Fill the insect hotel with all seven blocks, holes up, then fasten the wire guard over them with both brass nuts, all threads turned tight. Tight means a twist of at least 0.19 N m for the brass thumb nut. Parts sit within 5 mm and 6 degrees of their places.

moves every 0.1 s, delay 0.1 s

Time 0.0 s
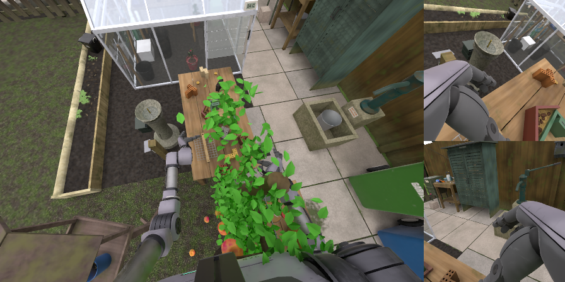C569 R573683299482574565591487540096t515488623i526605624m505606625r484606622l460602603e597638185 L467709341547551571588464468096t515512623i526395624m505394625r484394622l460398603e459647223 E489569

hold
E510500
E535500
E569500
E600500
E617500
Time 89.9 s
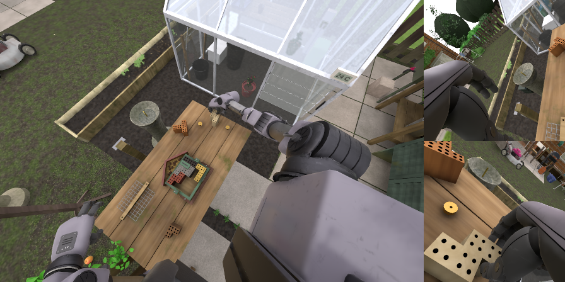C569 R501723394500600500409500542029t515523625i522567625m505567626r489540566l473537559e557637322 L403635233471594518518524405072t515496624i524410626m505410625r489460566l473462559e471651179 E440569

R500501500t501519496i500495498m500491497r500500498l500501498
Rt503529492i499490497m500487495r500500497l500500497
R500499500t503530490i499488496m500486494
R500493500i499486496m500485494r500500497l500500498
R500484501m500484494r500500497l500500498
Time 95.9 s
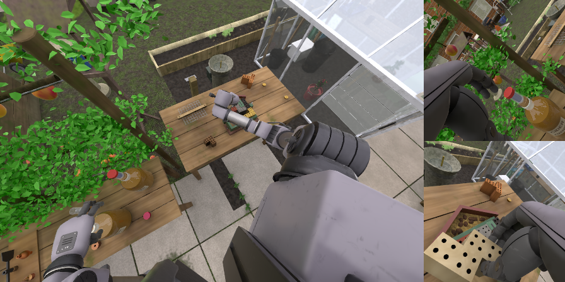C569 R520691386499600502563499578025t515526624i522566625m505566626r488543556l472540551e566640310 L399633233471594518518524405072t515496624i524410626m505410625r489460566l473462559e467649179 E440569

R524500492500519501500
R523501493500518501500
R520506493499516500500
R516511495499512500500
R509516497500507500500
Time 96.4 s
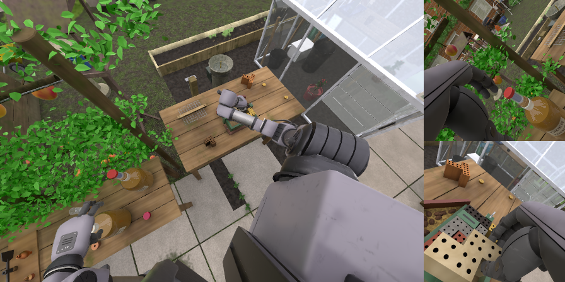C569 R532692383498600502584500554025t515526624i522566625m505566626r488543556l472540551e572638312 L399633233471594518518524405072t515496624i524410626m505410625r489460566l473462559e467649179 E440569

R505519498500503500500
R501514499500501500500
R500506500
hold
hold
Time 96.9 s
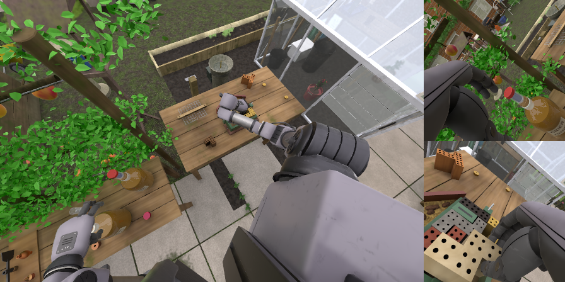C569 R534699382499600502587500550025t515526624i522566625m505566626r488543556l472540551e570639310 L399633233471594518518524405072t515496624i524410626m505410625r489460566l473462559e467649179 E440569

hold
hold
hold
R500499501
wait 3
R500502501
R500504501
R500506501500501500500
R500507501
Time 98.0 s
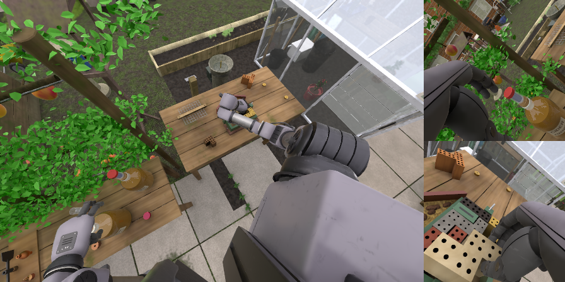C569 R534700382499600502587500550025t515526624i522566625m505566626r488543556l472540551e569640310 L399633233471594518518524405072t515496624i524410626m505410625r489460566l473462559e467649179 E440569

R500506501
R500506500
hold
hold
hold
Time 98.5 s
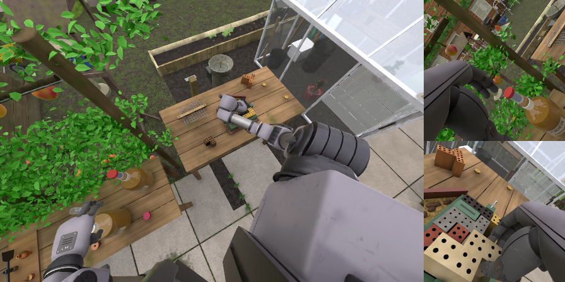C569 R534703382499600502587500550025t515526624i522566625m505566626r488543556l472540551e567640309 L399633233471594518518524405072t515496624i524410626m505410625r489460566l473462559e467649179 E440569

R500501500
R500502500
R500503500
R500503501
R500503501
R500502501
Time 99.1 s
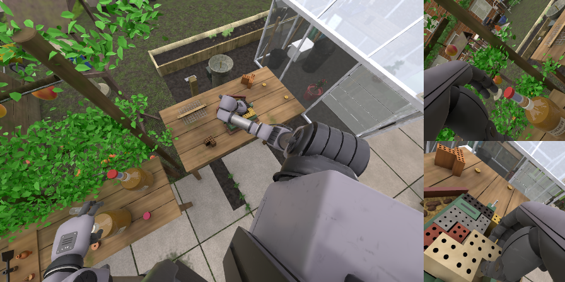C569 R534704383499600502587500549025t515526624i522566625m505566626r488543556l472540551e567641309 L399633233471594518518524405072t515496624i524410626m505410625r489460566l473462559e467649179 E440569

R500502500
R500503500
R500503501
R500503501
R500504500
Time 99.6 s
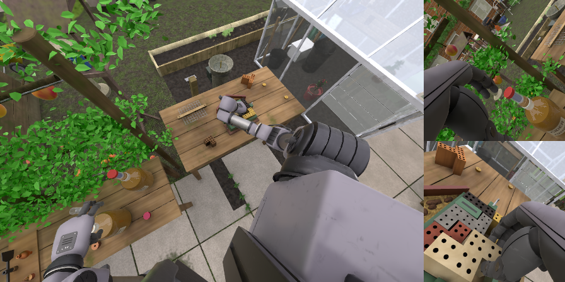C569 R534706383499600502587500550025t515526624i522566625m505566626r488543556l472540551e566641309 L399633233471594518518524405072t515496624i524410626m505410625r489460566l473462559e467649179 E440569

R500506500
R500509500
R500513500
R500519500
R500523500
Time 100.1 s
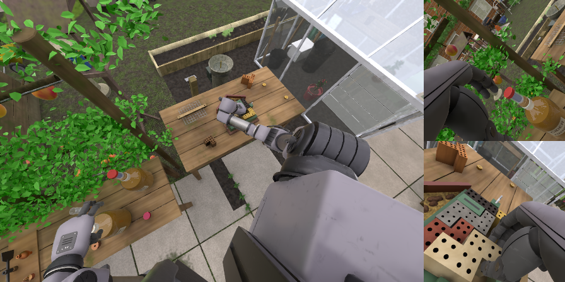C569 R534710383499600502587500549025t515526624i522566625m505566626r488543556l472540551e564642308 L399633233471594518518524405072t515496624i524410626m505410625r489460566l473462559e467649179 E440569

R499520500
R500513500
R500506500
hold
hold
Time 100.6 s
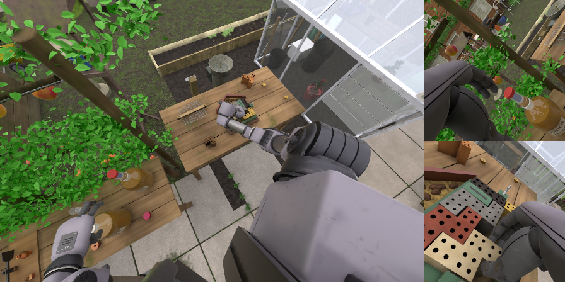C569 R534718383499600502587500550025t515526624i522566625m505566626r488543556l472540551e559644306 L399633233471594518518524405072t515496624i524410626m505410625r489460566l473462559e467649179 E440569

Rt502522493i499489497m500488495
Rt501507498i500496499m500496498
Rt500499500i500501500m500501500
hold
Ri500501500m500501500
Rt500500499i500501500
Rt500498500i500503500m500503500
Rt500494500i501506500m500507500r500499503l500499502
Rt500495500r500497506l500499504
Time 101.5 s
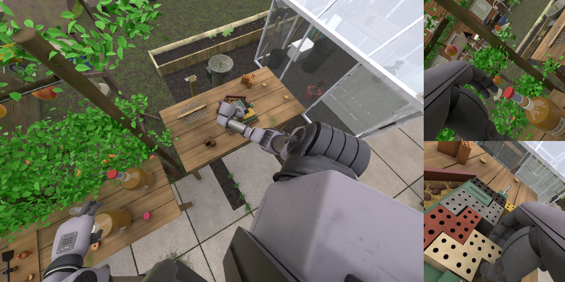C569 R534718383499600502587500550031t515523624i522569626m505569626r488543556l472540551e559644306 L399633233471594518518524405072t515496624i524410626m505410625r489460566l473462559e467649179 E440569

Rt500498500i500502500m500503500r500497507l500499505
Rr500499506l500499505
Rr500500504l500499504
Rr500500503l500499503
hold
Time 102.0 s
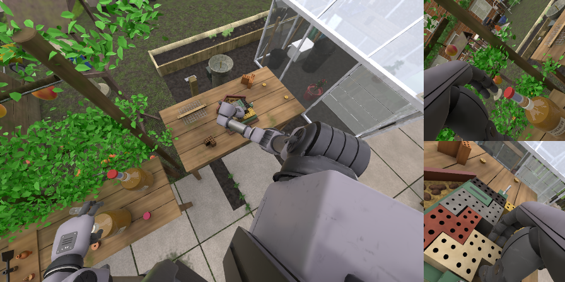C569 R534718383499600502587500550040t515519624i523574626m505574626r489540565l473538558e559644306 L399633233471594518518524405072t515496624i524410626m505410625r489460566l473462559e467649179 E440569

hold
R500490500
R499478500
R498468498
R494465493501500500500t500499500i500502500m500501500
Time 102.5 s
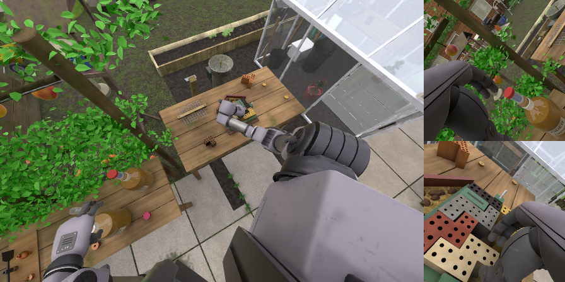C569 R533712383499600502587500549039t515519624i523574626m505574626r489540566l473538559e561643307 L399633233471594518518524405072t515496624i524410626m505410625r489460566l473462559e467649179 E440569

R486472482504499501500t500498500i500503500m500502500
R478482472508498502500
R471493462511498504500
R466500458512498505500
R464505455510498503500
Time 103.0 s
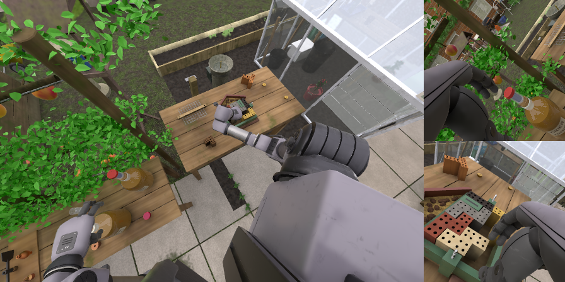C569 R521701368493598517585497552044t515518624i523576626m505576626r489540566l473538559e564648292 L399633233471594518518524405072t515496624i524410626m505410625r489460566l473462559e467649179 E440569

R464506457505497501500
R463507459498497499500
R463509460491498497500
R465511462488498495500
R468512465487497495500
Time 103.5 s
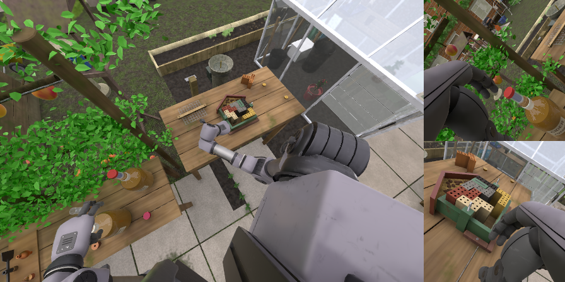C569 R502706346496599511583497556044t515518624i523576626m505576626r489540566l473538559e545652274 L399633233471594518518524405072t515496624i524410626m505410625r489460566l473462559e467649179 E440569

R476514474490498497500
R484515483493499498500
R492510491
hold
hold
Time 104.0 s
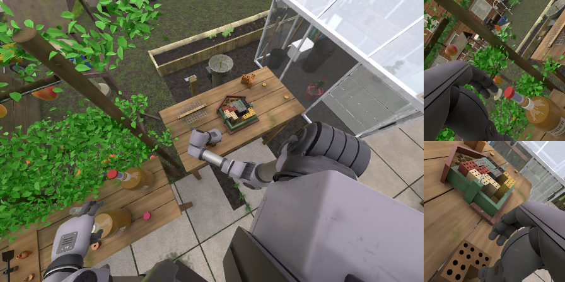C569 R495711337500600500582500558044t515518624i523576626m505576626r489540566l473538559e536652271 L399633233471594518518524405072t515496624i524410626m505410625r489460566l473462559e467649179 E440569

hold
R500507500
R500513500
R500516500
R500516500
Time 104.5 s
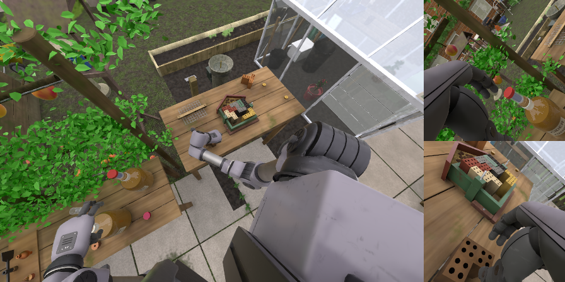C569 R495714337500600500582500558044t515518624i523576626m505576626r489540566l473538559e536652271 L399633233471594518518524405072t515496624i524410626m505410625r489460566l473462559e467649179 E440569

R499514500
R500511500
R500506500
hold
hold
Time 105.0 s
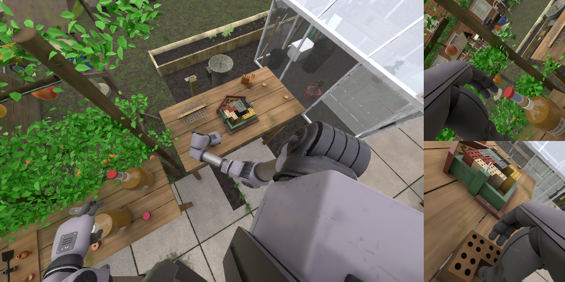C569 R495720337500600500582500558044t515518624i523576626m505576626r489540566l473538559e535652272 L399633233471594518518524405072t515496624i524410626m505410625r489460566l473462559e467649179 E440569

Rt500504500i500496500m500495500
Rt500506500i499494500m500494500
Rm500494500
Rt500504500i499494500m500494499
Rt500504500i499494500m500494500
Rt500504500i499494500m500494500
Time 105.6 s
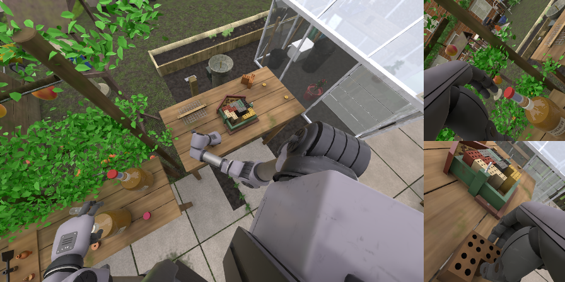C569 R495720337500600500582500558029t515524625i522568626m505568626r489540566l473538559e535652272 L399633233471594518518524405072t515496624i524410626m505410625r489460566l473462559e467649179 E440569

Rt500501500i500498500m500499500
Rt501511497i500495498m500495497r500500499
Rt502523493i499490496m500491495r500500497l500500498
Rt503530490i499486495m500487494
R500496501t502528491r500500497l500500497
R500489501i499486496m500487495r500500497
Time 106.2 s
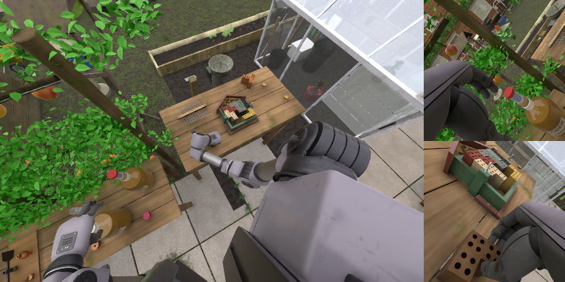C569 R495720337500600500582500558025t515526624i522566625m505566625r489540563l473538557e535652272 L399633233471594518518524405072t515496624i524410626m505410625r489460566l473462559e467649179 E440569

R500478500l500500498
R500466500t503528490r500500497l500500498
R500457500
R500453500r500501497l500501498
R500455500
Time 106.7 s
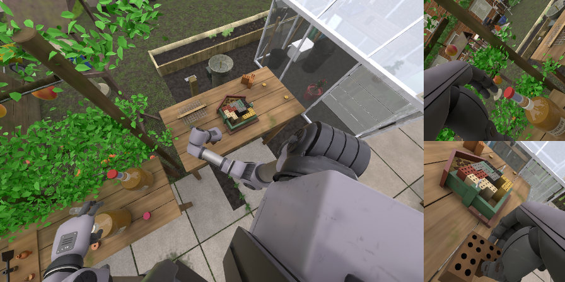C569 R495701337500600500582500558025t514526624i522566625m505566625r489540558l473538554e537652270 L399633233471594518518524405072t515496624i524410626m505410625r489460566l473462559e467649179 E440569

R500462500
R500474500t504527491m500486495r500501499l500501498
R500487500
hold
Rr500501499l500501499
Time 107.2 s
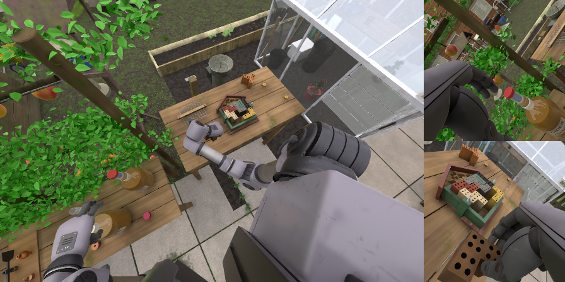C569 R495690337500600500582500558025t515526624i522566625m505566625r488542557l472539551e536652270 L399633233471594518518524405072t515496624i524410626m505410625r489460566l473462559e467649179 E440569

hold
hold
R499500501500477500500
R499500501500454500500
R502501498500444500500
R502500499500443500500
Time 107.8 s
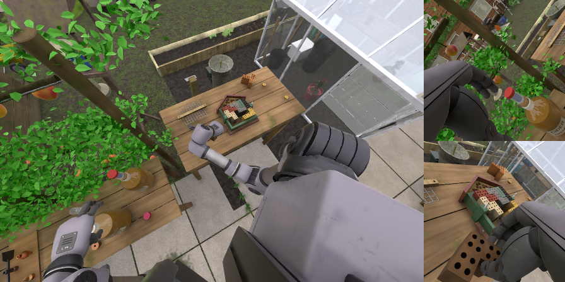C569 R495690337500600499552501585025t515526624i522566625m505566625r488543556l472540551e542652265 L399633233471594518518524405072t515496624i524410626m505410625r489460566l473462559e467649179 E440569

R500499501501443500500
R500499501501444501500
R501499500500445501500
R501499500500444501500
R500499500500443501500
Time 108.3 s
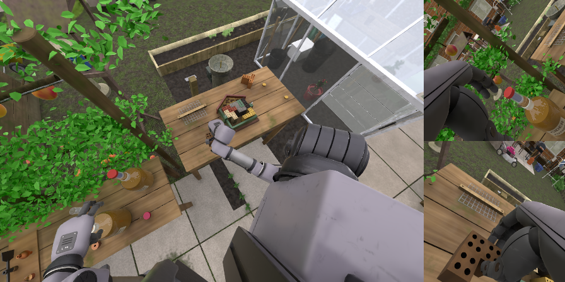C569 R495690337501600500445501584025t515526624i522566625m505566625r488543556l472540551e575648270 L399633233471594518518524405072t515496624i524410626m505410625r489460566l473462559e467649179 E440569

R501499501500447501500
R505499506499461501500
R511499513499477501500
R516500519499483501500
R520500524499482500500
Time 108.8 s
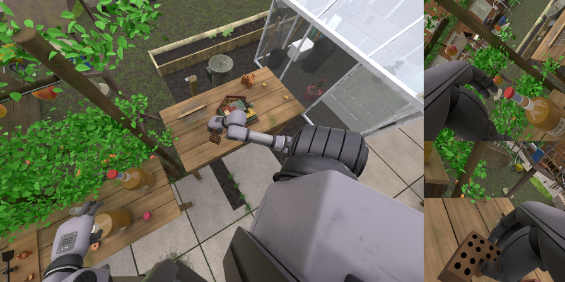C569 R498690341500600500408500538025t515526624i522566625m505566625r488543556l472540551e592636294 L399633233471594518518524405072t515496624i524410626m505410625r489460566l473462559e467649179 E440569

R522500527499481500500
R521500527499481500500
R521500526499481500500
R521500526499481500500
R521500527499482500500
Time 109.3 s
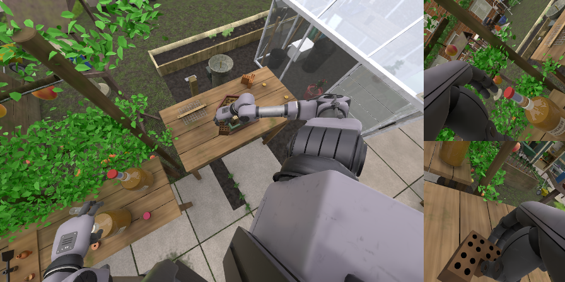C569 R510690356501600499400501501025t515526624i522566625m505566625r488543556l472540551e599603328 L399633233471594518518524405072t515496624i524410626m505410625r489460566l473462559e467649179 E440569

R521500527498481500500
R521499526499481500500
R520498525499481500500
R520500524499481500500
R520501524498481500500
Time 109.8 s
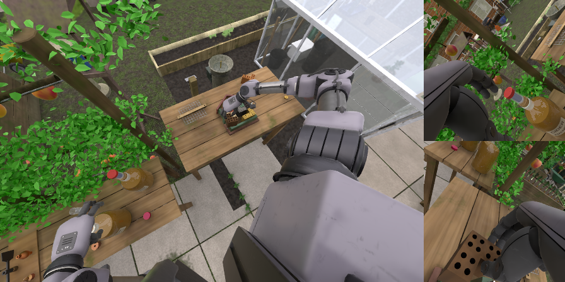C569 R521690370501600499406500467025t515526624i522566625m505566625r488543556l472540551e593596338 L399633233471594518518524405072t515496624i524410626m505410625r489460566l473462559e467649179 E440569

R516507520499485500500
R512513515499489500500
R507519507500494499500
R503519503500497499500
R501512501
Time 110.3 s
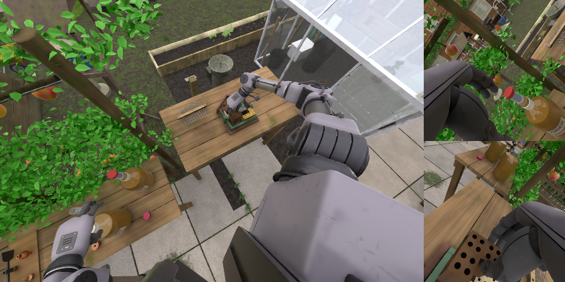C569 R527697377501600497413500451025t515526624i522566625m505566625r488543556l472540551e585610334 L399633233471594518518524405072t515496624i524410626m505410625r489460566l473462559e467649179 E440569

hold
hold
hold
R500502500
R500504500
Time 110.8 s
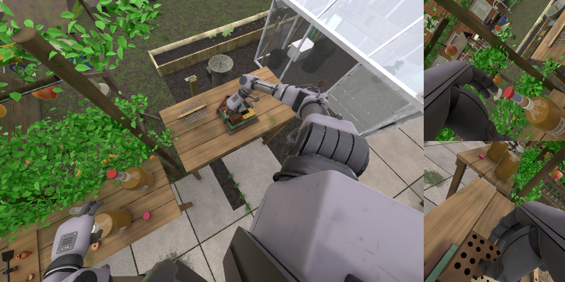C569 R527698377501600497413500451025t515526624i522566625m505566625r488543556l472540551e584611334 L399633233471594518518524405072t515496624i524410626m505410625r489460566l473462559e467649179 E440569

R500506500
R500508500
R500511500
R501513502
R501513502
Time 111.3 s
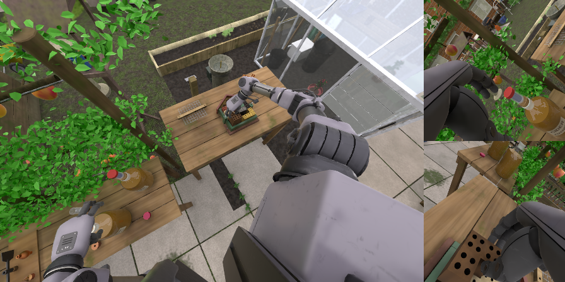C569 R527703377501600497413500451025t515526624i522566625m505566625r488543556l472540551e581617332 L399633233471594518518524405072t515496624i524410626m505410625r489460566l473462559e467649179 E440569

R500513502
R500511501
R500508500
hold
hold
